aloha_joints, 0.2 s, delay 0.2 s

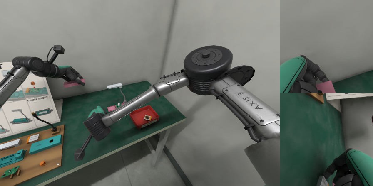R joints 111 12 -120 107 -143 69 -116, 520 24 14, 40 -41 -82, 75 66 3, 16, tips 14 24 124, 15 67 126, 6 43 74, -10 40 66, -21 39 60. L joints 70 26 -36 71 53 -63 44, 721 120 144, 9 -58 -81, -99 -14 -1, 20, tips 15 -22 124, 15 -69 126, 6 -45 62, -10 -44 56, -22 -42 51. Torso joints 204. Base. Camera 165 -27 446, 76 -26 -60, -29 -96 5
[1.219, 0.450, -0.636, 1.245, 0.933, -1.106, 0.764, 0.21, 0.015, -0.022, 0.124, 0.015, -0.069, 0.126, 0.006, -0.045, 0.062, -0.010, -0.044, 0.056, -0.022, -0.042, 0.051, 1.943, 0.218, -2.103, 1.873, -2.491, 1.204, -2.021, 0.17, 0.014, 0.024, 0.124, 0.015, 0.067, 0.126, 0.006, 0.043, 0.074, -0.010, 0.040, 0.066, -0.021, 0.039, 0.060, 0.204, 0.000, 0.000, 0.000]

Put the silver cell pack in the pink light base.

[1.219, 0.450, -0.636, 1.244, 0.933, -1.106, 0.764, 0.06, 0.017, -0.046, 0.117, 0.018, -0.046, 0.118, 0.006, -0.045, 0.062, -0.010, -0.044, 0.056, -0.022, -0.042, 0.051, 1.942, 0.218, -2.103, 1.872, -2.494, 1.203, -2.019, 0.00, 0.016, 0.038, 0.122, 0.017, 0.052, 0.122, 0.006, 0.043, 0.071, -0.010, 0.040, 0.063, -0.020, 0.039, 0.057, 0.204, 0.000, 0.000, 0.000]
